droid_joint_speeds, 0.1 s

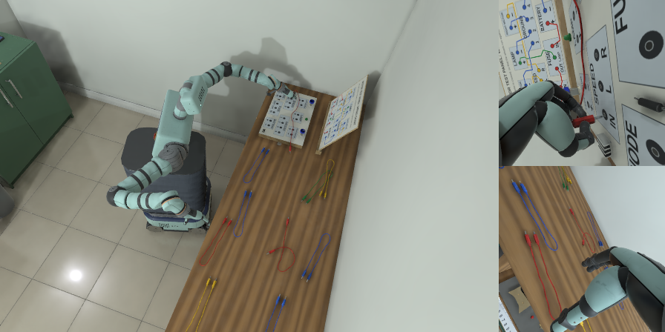R joints -62 56 99 122 132 -89 15, 245 -551 191, -2 -15 -99, 100 -1 -1, 81, tips 13 -10 103, 18 89 104, 3 90 105. L joints 73 74 -54 77 63 -40 -9, 746 430 56, 51 54 -67, -75 66 -4, 1, tips 12 -29 91, 15 -47 94, 5 -38 53. Torso joints 118. Base. Camera 410 -1189 1615, 4 56 -83, 100 3 6

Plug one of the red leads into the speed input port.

[0.00, 0.00, 0.00, 0.01, 0.00, 0.00, 0.01, 0.00, 0.000, 0.000, 0.000, 0.000, 0.000, 0.000, 0.000, 0.000, 0.000, 0.05, 0.03, 0.01, 0.01, 0.09, -0.06, -0.04, 1.00, 0.001, 0.029, 0.027, -0.005, -0.021, 0.023, 0.000, 0.000, 0.000, 0.001, 0.000, 0.000, 0.00]
